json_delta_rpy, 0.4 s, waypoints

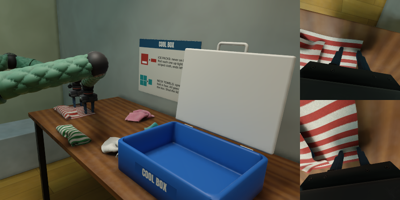R 799 -57 13, 0 0 -100, 99 -16 0, 41. L 826 122 14, 0 0 -100, 99 -16 0, 41. Camera -76 -1317 525, 74 61 -27, 64 -77 3

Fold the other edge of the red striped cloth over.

{"right": {"position": {"x": -0.2, "y": 0.2, "z": -2.9}, "rotation": {"roll": 0.0, "pitch": 0.2, "yaw": 0.0}}, "left": {"position": {"x": -0.2, "y": 0.3, "z": -3.0}, "rotation": {"roll": 0.0, "pitch": 0.1, "yaw": 0.0}, "grip": 0.34}}
